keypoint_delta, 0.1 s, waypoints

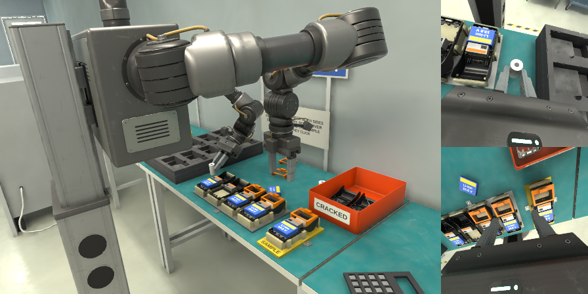R 151 401 844, 0 100 0, 50 0 -87, 69. L -62 500 1156, -64 65 -40, -53 0 85, 22. Base. Camera 553, -3 34 94, 100 8 0

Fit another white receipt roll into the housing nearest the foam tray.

R499516550518501506485500492 L496455471528535542505535553 B500500499
